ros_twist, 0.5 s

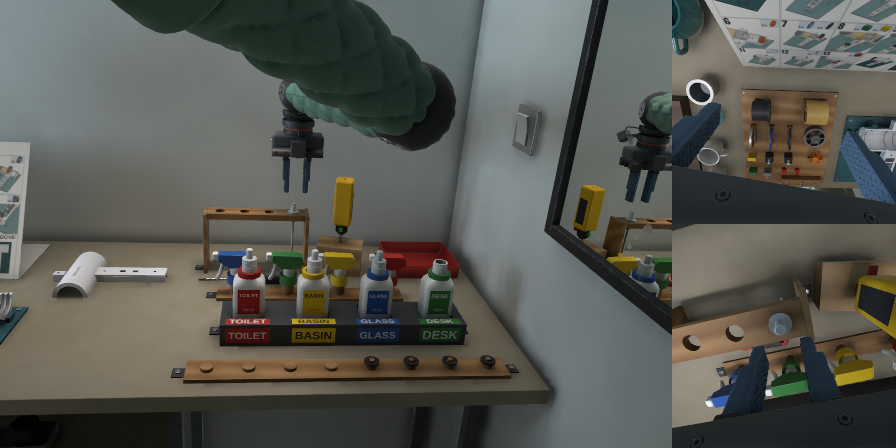R 954 -308 1008, -1 0 -100, 19 -98 0, 30. L 718 570 1106, 0 0 -100, 0 -100 0, 110. Base. Camera -257 -467 1383, 93 5 -35, 8 -99 7

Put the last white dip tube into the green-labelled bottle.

right_twist: {linear: {x: 0.011, y: 0.009, z: -0.021}, angular: {x: 0.00, y: 0.00, z: 0.00}}
right_gripper: {position: 0.030}
left_twist: {linear: {x: -0.002, y: -0.002, z: 0.002}, angular: {x: 0.00, y: 0.00, z: 0.00}}
left_gripper: {position: 0.110}
cmd_vel: {linear: {x: 0.000, y: 0.000}, angular: {z: 0.002}}
